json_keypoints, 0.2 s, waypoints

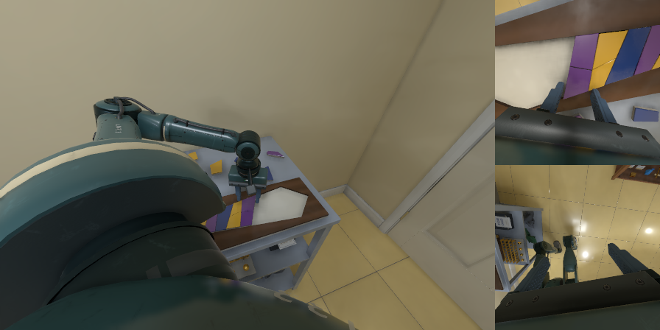R 320 -266 296, 0 0 -100, 0 -100 0, 110. L 318 360 42, 0 0 -100, -68 73 0, 51. Base. Head 52 40. Camera 82 67 501, 48 60 -64, 78 -62 0
{"right": {"points": [319.8, -266.3, 415.9, 319.9, -201.2, 296.0, 319.8, -331.2, 295.9]}, "left": {"points": [317.9, 360.0, 161.9, 294.0, 386.1, 41.9, 342.5, 334.2, 41.9]}, "base": [0.0, 0.0, 0.000], "head": [0.901, 0.699]}

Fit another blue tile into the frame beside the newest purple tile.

{"right": {"points": [319.7, -266.4, 416.0, 319.8, -201.2, 296.0, 319.8, -331.2, 295.9]}, "left": {"points": [323.2, 369.9, 173.8, 299.3, 396.1, 53.8, 347.6, 344.0, 53.9]}, "base": [-0.1, -0.2, 0.000]}
